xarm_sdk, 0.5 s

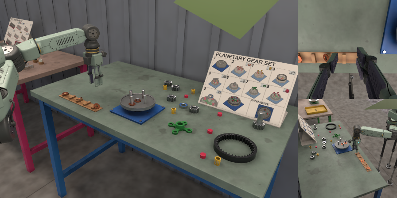R 799 72 122, 0 0 -100, -16 -99 0, 42. Base. Camera -124 -720 600, 80 42 -44, 47 -88 1
arm.set_servo_cartesian([798.5, 71.9, 121.9, -179.7, 0.0, -9.1])
arm.set_gripper_position(295)
base.move(0.0, 0.0, 0.0)

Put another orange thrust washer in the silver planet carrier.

arm.set_servo_cartesian([784.2, 190.5, 100.0, -179.6, 0.1, -9.3])
arm.set_gripper_position(299)
